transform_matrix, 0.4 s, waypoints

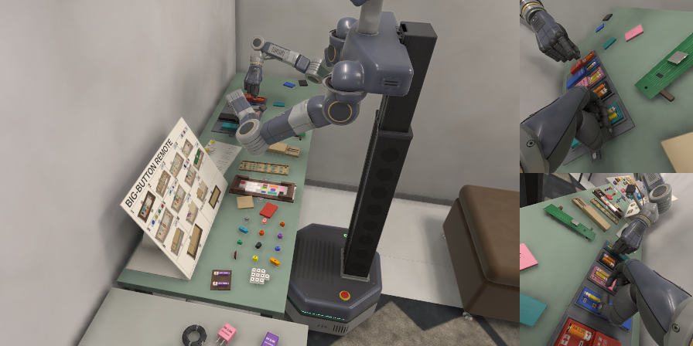R 461 -404 71, 0 0 -100, 0 100 0, 4, tips 18 33 107, 18 61 108, 6 44 74, -10 40 66, -21 39 60. L 464 -199 13, 0 -1 -100, -1 100 -1, 0, tips 18 -39 104, 20 -50 106, 6 -44 70, -10 -40 62, -21 -40 56. Base. Camera 164 1177 915, 13 -76 -63, -98 -19 3
right matrix: -1.000 0.002 0.004 0.461 0.002 1.000 -0.001 -0.404 -0.004 -0.001 -1.000 0.071; gripper: 0.004; thumb: 0.018 0.033 0.107; index: 0.018 0.061 0.108; middle: 0.006 0.044 0.074; ring: -0.010 0.040 0.066; little: -0.021 0.039 0.060
left matrix: -1.000 -0.005 0.004 0.464 -0.005 1.000 -0.013 -0.199 -0.004 -0.013 -1.000 0.013; gripper: 0.000; thumb: 0.018 -0.039 0.104; index: 0.020 -0.050 0.106; middle: 0.006 -0.044 0.070; ring: -0.010 -0.040 0.062; little: -0.021 -0.040 0.056
base: 0.000 0.000 0.000

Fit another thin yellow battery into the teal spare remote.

right matrix: -1.000 0.002 0.003 0.463 0.002 1.000 0.000 -0.403 -0.003 0.000 -1.000 0.071; index: 0.019 0.061 0.108; middle: 0.006 0.044 0.073; little: -0.021 0.039 0.059
left matrix: -1.000 -0.003 0.000 0.464 -0.003 1.000 -0.001 -0.197 0.000 -0.001 -1.000 0.014; thumb: 0.018 -0.036 0.106; index: 0.019 -0.056 0.107; middle: 0.007 -0.043 0.071; ring: -0.009 -0.040 0.063; little: -0.021 -0.040 0.057
